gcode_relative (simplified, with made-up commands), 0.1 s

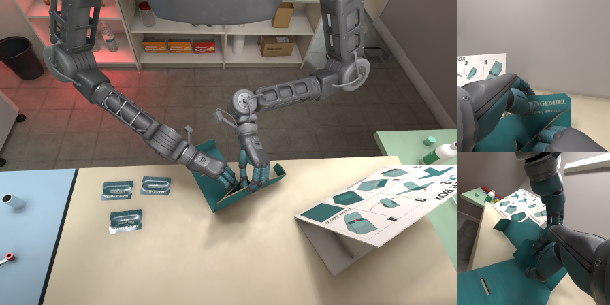R 356 18 53, 26 43 -87, 46 73 50, 29, tips 15 24 124, 22 69 126, 4 68 125, -13 69 121. L 405 60 138, 56 -28 -78, -75 -57 -34, 0, tips 16 -56 120, 21 -69 125, 4 -66 125, -13 -67 122. Camera 660 -44 745, -51 10 -86, 9 99 7

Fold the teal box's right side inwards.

T1 G91 G1 X-5.5 Y-14.8 Z0.1 A-1.8 B0.1 C0.4 S30.4
T2 M100 (thumb) 0.3 1.8 1.5
T2 M100 (index) 0.2 1.0 -0.5
